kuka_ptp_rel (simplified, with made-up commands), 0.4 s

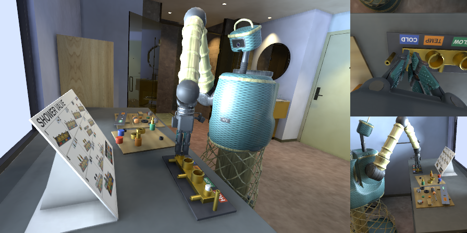R joints 145 -4 27 106 -17 -43 82, 673 38 64, -1 0 -100, 70 71 -1, 9. Torso joints 499. Base. Camera 1194 411 364, -75 -61 -25, -65 76 9

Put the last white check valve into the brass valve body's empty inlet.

PTP_REL {A1 -0.09, A2 -0.07, A3 0.00, A4 0.02, A5 -0.04, A6 0.14, A7 0.07}
GRIP(0.0)
